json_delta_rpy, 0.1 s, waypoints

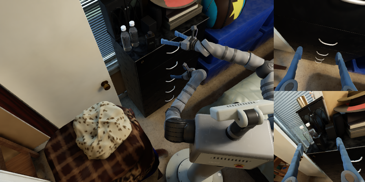R 635 305 1250, 53 82 -22, 78 -58 -25, 124. L 663 224 839, 54 55 -64, 71 -70 0, 124. Camera -296 287 2172, 49 16 -86, 14 -98 -11

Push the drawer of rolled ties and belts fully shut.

{"done": true}
